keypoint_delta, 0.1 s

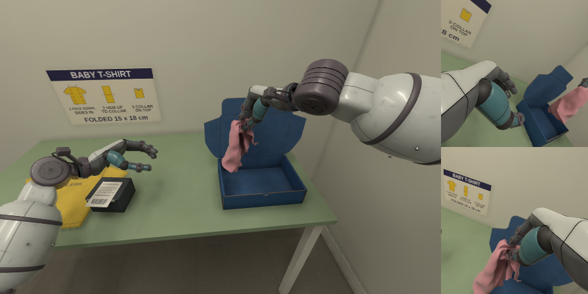R 79 280 533, -36 90 23, -17 -31 93, 0, tips 21 47 153, 32 65 155, 4 62 155. L -243 404 506, 94 34 3, 0 8 -100, 49, tips 22 -23 153, 30 -93 155, 6 -93 155. Base. Head -5 35. Camera 1382, 0 57 82, 100 0 0

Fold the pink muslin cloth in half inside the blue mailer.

R500500500501501496499498504t504532487i496480491m503488494 L500500500t500500500i500500500m500500500
